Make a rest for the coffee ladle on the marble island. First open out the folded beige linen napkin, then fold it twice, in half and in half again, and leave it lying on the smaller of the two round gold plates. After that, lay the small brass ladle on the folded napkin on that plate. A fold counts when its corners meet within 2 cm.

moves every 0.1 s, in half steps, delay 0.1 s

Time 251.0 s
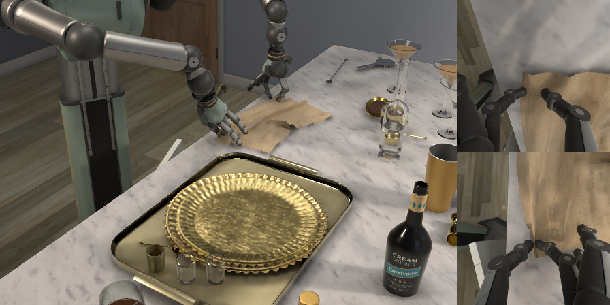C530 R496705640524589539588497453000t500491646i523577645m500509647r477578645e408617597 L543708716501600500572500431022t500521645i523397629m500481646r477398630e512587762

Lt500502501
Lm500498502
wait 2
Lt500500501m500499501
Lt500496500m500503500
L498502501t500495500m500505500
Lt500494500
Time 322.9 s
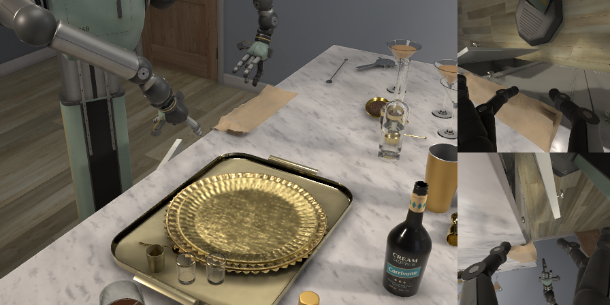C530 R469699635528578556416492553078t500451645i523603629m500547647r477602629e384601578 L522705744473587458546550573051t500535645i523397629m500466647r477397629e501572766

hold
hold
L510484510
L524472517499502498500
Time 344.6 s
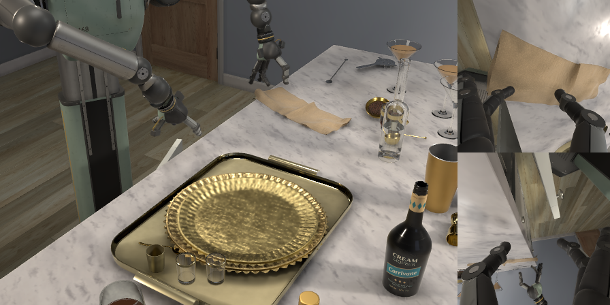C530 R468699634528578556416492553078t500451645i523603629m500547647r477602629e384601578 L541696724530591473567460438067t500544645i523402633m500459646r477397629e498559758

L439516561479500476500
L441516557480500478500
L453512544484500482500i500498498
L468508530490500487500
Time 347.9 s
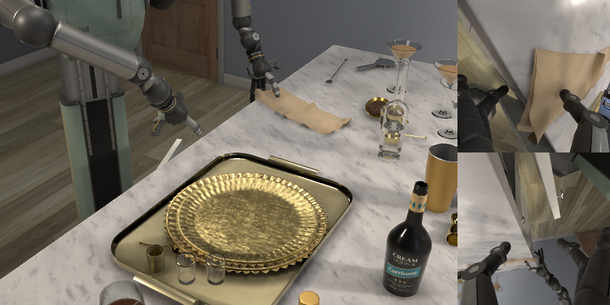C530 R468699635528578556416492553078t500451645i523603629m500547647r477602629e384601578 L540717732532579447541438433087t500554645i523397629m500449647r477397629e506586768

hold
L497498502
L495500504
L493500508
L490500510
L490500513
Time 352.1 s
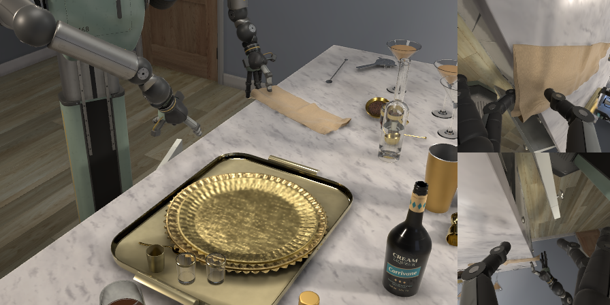C530 R468699635528578556416492553078t500451645i523603629m500547647r477602629e384601578 L536710734531579447541439432025t500526645i523397629m500483647r477397629e502578768

L495494504t500495500m500505500
L497494505t500495500m500505500
L497492505t500495500m500505500
L497492505t500495500m500505500
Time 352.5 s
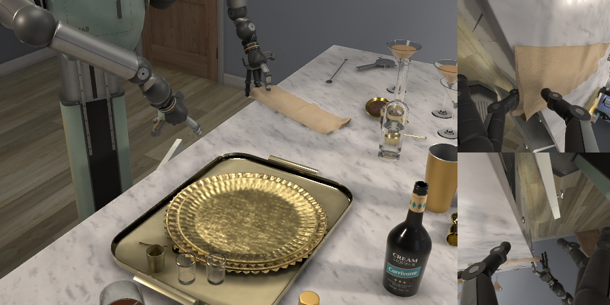C530 R468699635528578556416492553078t500451645i523603629m500547647r477602629e384601578 L535709735531579447541439432013t500520645i523397629m500489647r477397629e502577768

L497492502t500495500m500506500
L498494501t500495500m500501499
L500494500t500495500
Lt500495500m500498500
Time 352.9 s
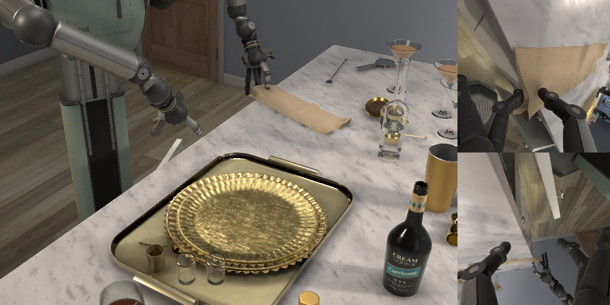C530 R468698635528578556416492553078t500451645i523603629m500547647r477602629e384601578 L535707735531579447541439432004t500515645i523397629m500493646r477397629e501576768

Lt500495500
Lt500495500
Lt500495500
Lt500495500
Lt500495500
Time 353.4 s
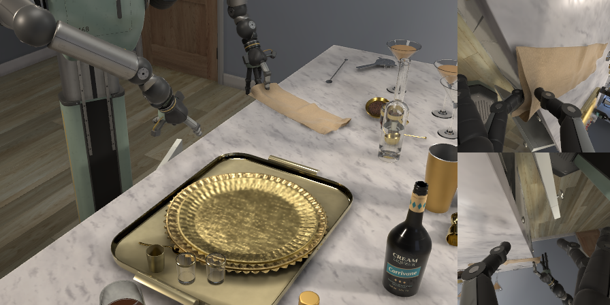C530 R468699635528578556416492553078t500451645i523603629m500547647r477602629e384601578 L536707735531579447541439432001t500508646i523397629m500490647r477397629e501576768

Lt500494499
Lt500497499m500504499
Lt500489494i500503503m500517492r500503503
Lt500482490i500506505m500529484r500506505
Lt500477486i500506505m500535478r500506505
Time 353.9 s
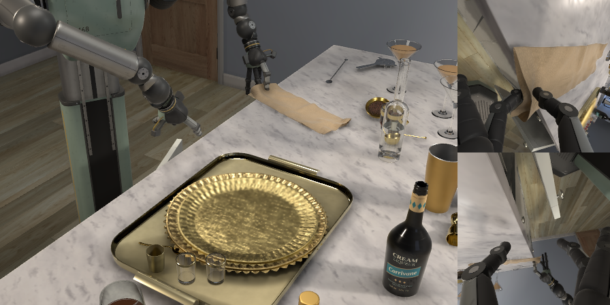C530 R468699635528578556416492553078t500451645i523603629m500547647r477602629e384601578 L536707735531579447541439432000t500507646i523399630m500489647r477398630e501576768

Li500506505m500535479r500506505
Li500506505r500506505
Lt500478487i500506505r500506505
Li500506504r500507505
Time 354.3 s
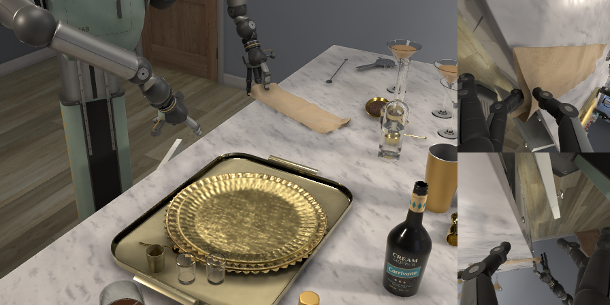C530 R468699635528578556416492553078t500451645i523603629m500547647r477602629e384601578 L536707735531579447541439432000t500507645i523406636m500489647r477406636e501576768

Lr500504503
Li500503502
Li500504503r500501501
hold
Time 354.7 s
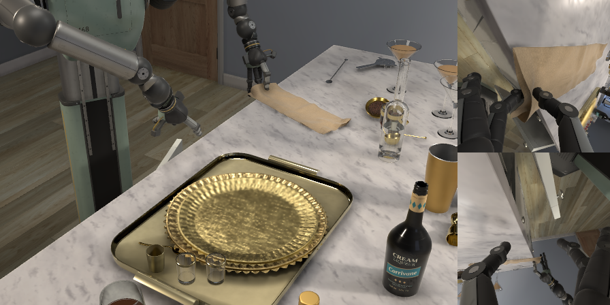C530 R468699635528578556416492553078t500451645i523603629m500547647r477602629e384601578 L536707735531579447541439432000t500507645i523411640m500489647r477410640e501576768

Li500501501
Li500498499
L497496500
L501484494503498500500
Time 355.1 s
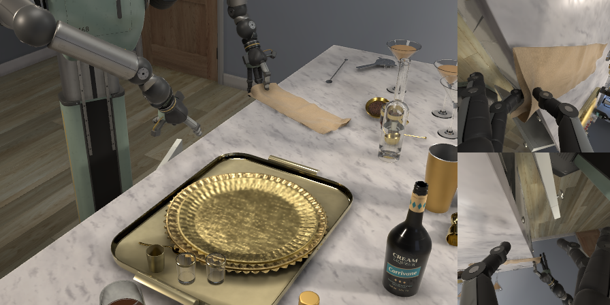C530 R468699635528578556416492553078t500451645i523603629m500547647r477602629e384601578 L536707735531579447541439432000t500507645i523412641m500489647r477411640e501575768

L506466485504498502500
L513442474508498504500
L519424462509498505500
L524414453511496507500
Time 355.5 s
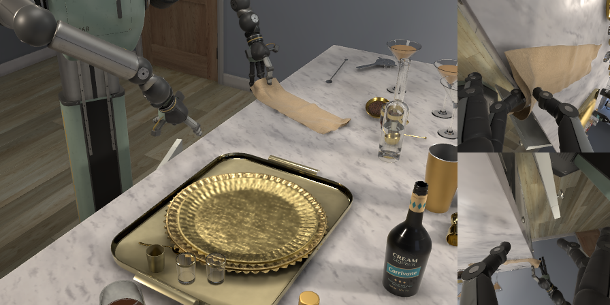C530 R468698635528578556416492553078t500451645i523603629m500547647r477602629e384601578 L539696730530583452543444430000t500507645i523411640m500489647r477411640e497563763

L529412446511496507500
L532416444512496509500
L536420439513496510500
L539428433515496509500
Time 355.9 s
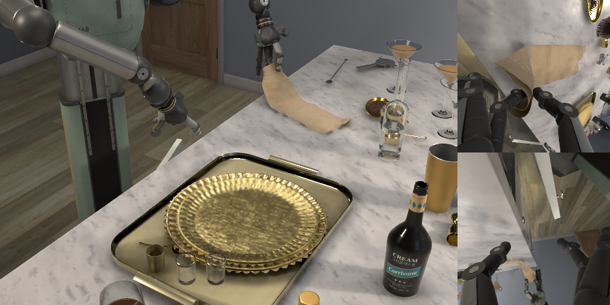C530 R468699634528578556416492553078t500451645i523603629m500547647r477602629e384601578 L546678717526589461549454426000t500507645i523411640m500489647r477411640e490547751

L543436428515498509500e497472457
L545460424513496510500e517504489
L547480424513494510500e541532503
L540492438512496509500e549538504
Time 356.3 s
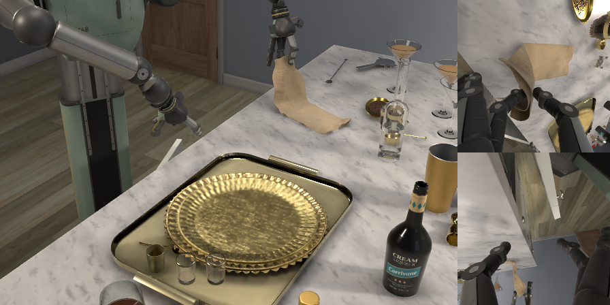C530 R468699634528578556416492553078t500451645i523603629m500547647r477602629e384601578 L556670701520594472555466424000t500507645i523411640m500489647r477411640e493546746

L528496458509498505500e541532501
L511498479e524520499
Le510508497
hold
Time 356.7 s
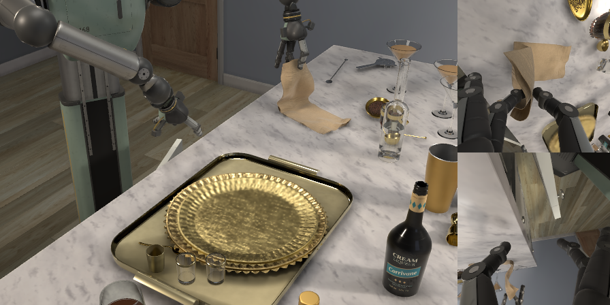C530 R469699635528578556416492553078t500451645i523603629m500547647r477602629e384601578 L560670695517596477557471423000t500507645i523411640m500489647r477411640e498551746

hold
L498498501
hold
hold
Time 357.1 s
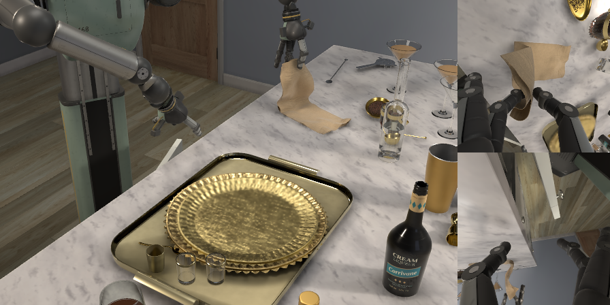C530 R468699635528578556416492553078t500451645i523603629m500547647r477602629e384601578 L560670695517596477556471423000t500507645i523411640m500489647r477411640e499550746

L498498501
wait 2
L498498501
L498498501
L499498498502498503500
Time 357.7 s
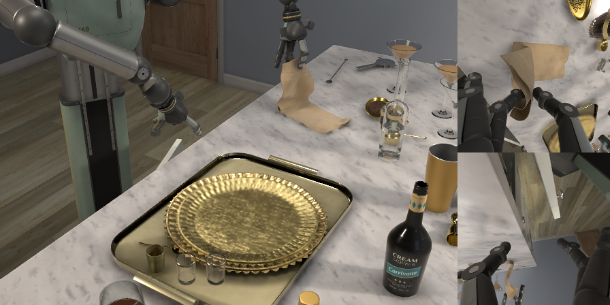C530 R468698635528578556416492553078t500451645i523603629m500547647r477602629e384601578 L561670696517596477556471423000t500507645i523411640m500489647r477411640e499551746

L503500495507498505500e520512490
L510504487512500509500e535520480
L514508482518498514500e548524457
L520510477524498517500e555522431
